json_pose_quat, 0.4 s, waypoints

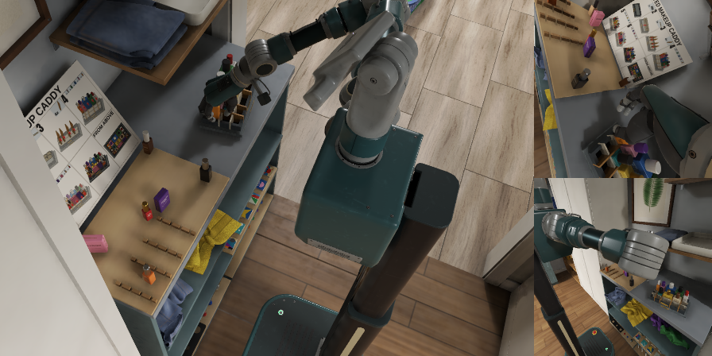R 444 -303 137, 8 -9 -99, 78 63 0, 27, tips 14 26 124, 24 67 126, 6 68 125, -10 40 66, -21 39 59. Base. Camera 42 571 1321, 15 -52 -84, -93 -36 6
{"arm": {"position": [0.444, -0.303, 0.137], "rotation": [0.056, 0.430, 0.901, -0.025], "gripper": 0.027, "thumb": [0.014, 0.026, 0.124], "index": [0.024, 0.067, 0.126], "middle": [0.006, 0.068, 0.125], "ring": [-0.010, 0.040, 0.066], "little": [-0.021, 0.039, 0.059]}, "base": [0.000, 0.000, 0.000]}

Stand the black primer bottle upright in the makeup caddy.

{"arm": {"position": [0.437, -0.255, 0.137], "rotation": [0.002, 0.638, 0.770, -0.002], "thumb": [0.015, 0.026, 0.124], "index": [0.024, 0.067, 0.125], "ring": [-0.010, 0.039, 0.066]}}
